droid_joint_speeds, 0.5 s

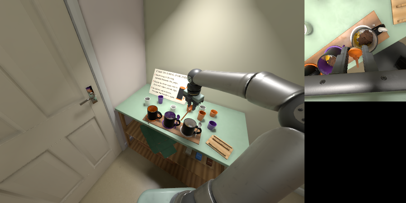R joints 72 28 80 105 -41 70 -99, 497 -120 232, 10 -18 -98, -87 -49 0, 25. Torso joints 424. Camera 18 147 667, 78 -2 -63, -3 -100 0

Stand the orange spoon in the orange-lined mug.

[-0.98, -0.08, -0.35, -0.24, -0.41, 0.31, 0.70, 1.00, 0.001]
